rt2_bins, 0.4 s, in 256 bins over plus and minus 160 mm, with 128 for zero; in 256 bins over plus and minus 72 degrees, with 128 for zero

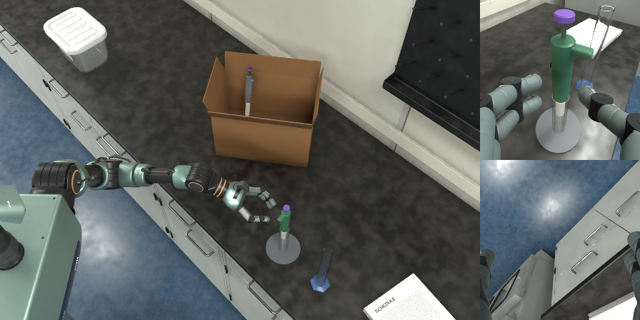R 656 -237 264, 0 0 -100, 0 100 0, 126, tips 0 -75 146, 12 74 147, -12 74 147. L 611 327 239, 87 -23 -43, -26 -97 -1, 36, tips 0 27 146, 12 -26 147, -12 -26 147. Camera 606 -417 1594, -5 57 -82, 100 4 -4

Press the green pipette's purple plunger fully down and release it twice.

0 129 128 128 128 128 128 0 128 128 128 128 128 128 128 128 128 147 142 179 132 146 128 135 128 131 128 128 124 128 128 125 128
